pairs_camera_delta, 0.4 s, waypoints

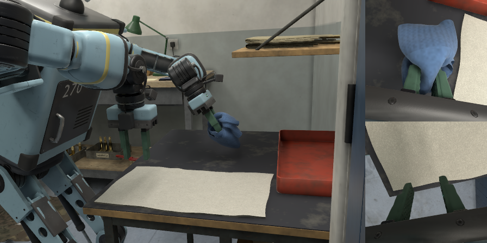R -113 80 855, 7 96 27, 96 1 -29, 42. L 115 20 1087, 55 83 4, -28 23 -93, 15. Base. Camera 1175, -5 -97 -24

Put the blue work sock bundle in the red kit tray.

R: position x=+0 y=+0 z=+0 | L: position x=+0 y=+0 z=+0 rotation rx=-0.1 ry=-0.1 rz=+0.0 grip=-5 | base forward=+9 left=-44 turn_left=+0.1
